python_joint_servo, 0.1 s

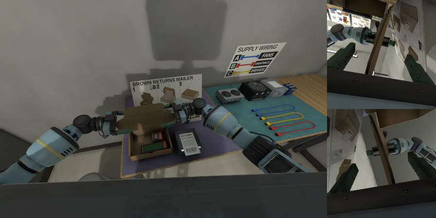R joints 59 23 -53 71 126 -65 93, 493 -3 146, -16 97 -18, -99 -17 0, 104. L joints 41 47 -41 93 134 -51 93, 469 154 146, 17 -97 -16, 98 17 -1, 104. Torso joints 486. Base. Head -2 48. Camera 134 -3 607, 67 -2 -74, -3 -100 0
right.servo_j([1.035, 0.410, -0.932, 1.247, 2.207, -1.129, 1.619])
right.gripper.move(0.104)
left.servo_j([0.717, 0.827, -0.720, 1.622, 2.331, -0.891, 1.618])
left.gripper.move(0.104)
torso.move(0.486)
base.move(0.000, 0.000, 0.000)
head.move(-0.035, 0.837)

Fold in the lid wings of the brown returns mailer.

right.servo_j([1.003, 0.426, -0.943, 1.334, 2.184, -1.076, 1.654])
left.servo_j([0.692, 0.832, -0.734, 1.691, 2.306, -0.832, 1.642])
base.move(0.000, 0.000, -0.001)
head.move(-0.036, 0.837)
